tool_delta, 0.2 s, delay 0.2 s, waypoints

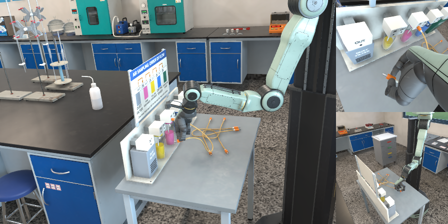R -3 712 1307, -9 93 -36, -19 34 92, 0, tips 23 42 129, 24 69 131, 8 54 77, -13 51 68. Base. Camera 895, -3 39 92, 100 9 0

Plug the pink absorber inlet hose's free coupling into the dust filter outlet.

R553510510484517545500t503522487i505479485m500500501r500500500
